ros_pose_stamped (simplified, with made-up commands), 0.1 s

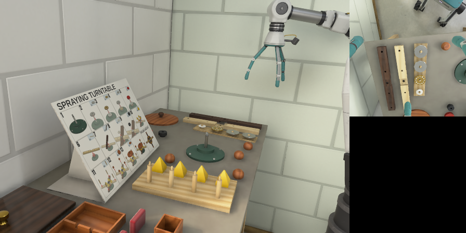R 510 -139 1067, 0 0 -100, 0 100 0, 175, tips 0 -96 200, 83 48 200, -83 48 200. Base. Camera -296 874 1270, 79 -53 -30, -54 -84 5
pose: {position: {x: 0.5101, y: -0.1387, z: 1.0666}, orientation: {x: 0.000, y: -1.000, z: -0.001, w: 0.000}}
gripper: {position: 0.1749}
thumb: {thumb_x: 0.0000, thumb_y: -0.0962, thumb_z: 0.1996}
index: {index_x: 0.0832, index_y: 0.0479, index_z: 0.1996}
middle: {middle_x: -0.0832, middle_y: 0.0480, middle_z: 0.1996}
base: {forward: 0.0000, left: 0.0000, turn_left: 0.000}

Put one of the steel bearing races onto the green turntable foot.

pose: {position: {x: 0.5100, y: -0.1376, z: 1.0654}, orientation: {x: -0.004, y: -1.000, z: -0.001, w: 0.001}}
thumb: {thumb_x: 0.0000, thumb_y: -0.0932, thumb_z: 0.1996}
index: {index_x: 0.0807, index_y: 0.0464, index_z: 0.1996}
middle: {middle_x: -0.0807, middle_y: 0.0465, middle_z: 0.1996}
